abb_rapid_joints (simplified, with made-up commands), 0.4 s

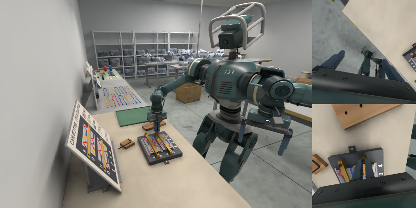R joints 46 36 -55 108 -122 104 152, 421 -159 59, 1 1 -100, -100 9 0, 9. L joints 136 90 -121 133 -80 100 -113, 297 350 232, 0 0 -100, 39 -92 0, 110. Torso joints 420. Base. Camera 839 555 574, -46 -80 -38, -86 50 0
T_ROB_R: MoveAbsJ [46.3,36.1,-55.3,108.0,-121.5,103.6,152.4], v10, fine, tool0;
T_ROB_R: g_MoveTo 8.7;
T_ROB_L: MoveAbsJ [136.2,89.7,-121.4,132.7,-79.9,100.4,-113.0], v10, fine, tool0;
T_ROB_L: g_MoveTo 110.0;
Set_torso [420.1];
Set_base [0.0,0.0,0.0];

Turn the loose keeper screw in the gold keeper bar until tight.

T_ROB_R: MoveAbsJ [49.3,37.4,-59.1,107.7,-119.4,101.6,129.4], v40, fine, tool0;
T_ROB_R: g_MoveTo 23.7;
Set_base [0.2,-0.2,0.0];
